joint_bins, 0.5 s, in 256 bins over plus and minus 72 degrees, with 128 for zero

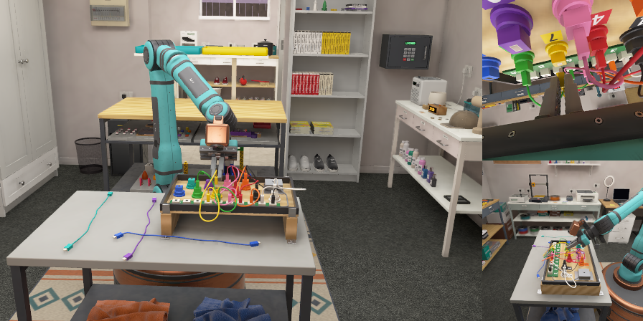R joints -55 -12 124 -53 32 70, 478 433 132, 73 31 -61, -39 92 0, 8. Camera 1610 1023 568, -87 -39 -29, -42 91 2

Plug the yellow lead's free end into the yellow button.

128 130 130 126 126 131 0
